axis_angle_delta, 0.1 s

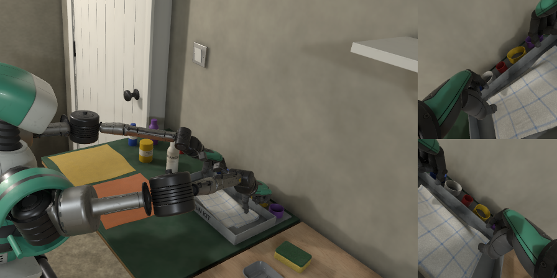R 732 -252 54, 15 6 -99, 98 15 16, 26, tips 15 18 124, 15 76 125, 6 43 70, -10 41 62, -21 40 57. L 733 -57 55, 16 -7 -98, -97 16 -17, 27, tips 15 -18 125, 15 -76 125, 6 -43 70, -10 -42 62, -21 -40 56. Base. Camera -171 -977 850, 61 66 -44, 77 -63 11

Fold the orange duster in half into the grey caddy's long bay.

right position: -3.1 1.8 2.5; rotation: -0.09 1.00 0.00 1.5; gripper: 3.7; thumb: 0.0 -0.8 0.0; index: 0.0 0.6 0.0; middle: 0.0 0.0 0.5; ring: 0.0 0.0 0.2; little: 0.0 0.0 0.2
left position: -2.9 1.6 2.8; rotation: 0.36 0.93 0.00 1.1; gripper: 3.8; thumb: 0.0 0.8 0.0; index: 0.0 -0.7 0.0; middle: 0.0 0.0 0.4; ring: 0.0 0.2 0.3; little: 0.0 0.1 0.3
base: 0.0 0.0 0.0
